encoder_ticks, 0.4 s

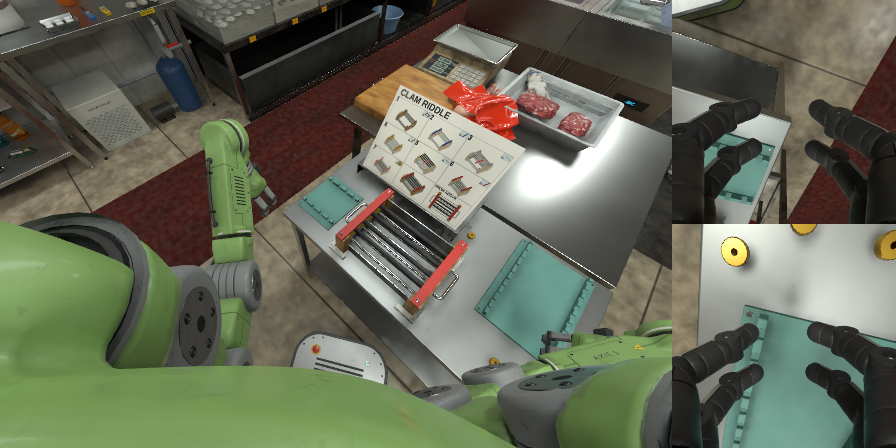R joints 64 -25 69 59 134 129 -4, 251 -534 75, 1 0 -100, 27 96 1, 36, tips 19 -26 146, 18 26 147, -18 25 146, -18 -25 147. L joints 21 -20 78 58 118 152 -8, 455 337 173, 3 -1 -100, 24 97 0, 35, tips 18 26 147, 18 -25 146, -18 -26 147, -18 26 147. Torso joints 765. Base. Head 13 60. Camera 97 15 787, 49 11 -87, 23 -97 0
2772,1763,2831,2720,3576,3515,2004,36,19,-26,146,18,26,147,-18,25,146,-18,-25,147,2288,1817,2933,2709,3386,3776,1957,35,18,26,147,18,-25,146,-18,-26,147,-18,26,147,765,0,0,2048,2197,2729

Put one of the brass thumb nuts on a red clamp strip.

2888,1784,2779,2706,3614,3441,1940,36,19,-25,147,18,26,147,-18,25,146,-18,-26,147,2288,1819,2931,2709,3386,3776,1958,35,18,25,147,18,-26,146,-18,-26,147,-18,26,147,765,0,0,2048,2195,2727
